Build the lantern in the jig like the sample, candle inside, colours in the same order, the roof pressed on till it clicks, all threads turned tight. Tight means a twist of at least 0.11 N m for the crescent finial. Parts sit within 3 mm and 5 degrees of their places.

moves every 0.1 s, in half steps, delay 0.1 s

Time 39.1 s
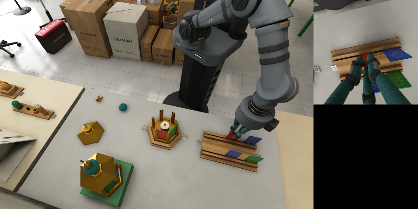C555 R576657318500600500597500525009e559545360

hold
hold
hold
hold
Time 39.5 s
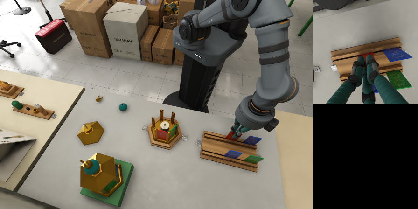C555 R576657318500600500597500525007e559545360

R500488500
R497472501
R492450504
R480436508
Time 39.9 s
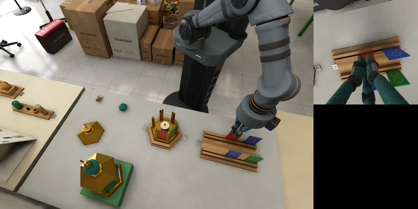C555 R576654318500600500597500525007e558543361

R450438519
R421450530
R407460536
R404462536
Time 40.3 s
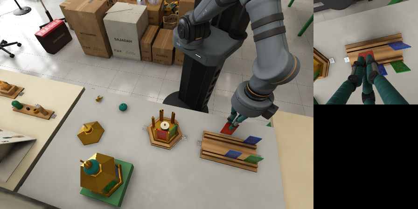C555 R565641322500600499597500525007e549535370

R404464536
R404464536502502501500
R404464536
R404464536
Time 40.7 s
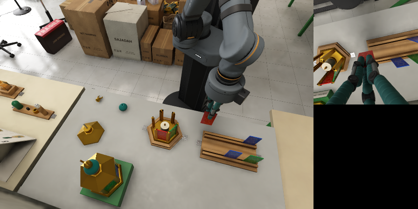C555 R544633330501600499597500524007e535529381

R404464536
R404464536
R406468534
R411476531
